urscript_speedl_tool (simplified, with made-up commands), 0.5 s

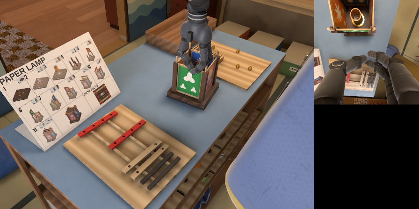R 133 550 803, 2 100 -2, 83 -3 -56, 0, tips 0 -10 174, 15 12 177, -15 11 176. Base. Camera 797, 0 68 74, 100 0 0

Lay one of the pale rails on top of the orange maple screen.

speedl(in_tool([-0.217, -0.017, 0.094, 0.04, 0.01, 0.10]), a=5)
rq_move(243)
set_thumb([0.000, -0.024, 0.011])
set_index([0.000, 0.016, 0.009])
set_middle([0.000, 0.019, 0.008])
set_base([0.000, 0.000, 0.000])
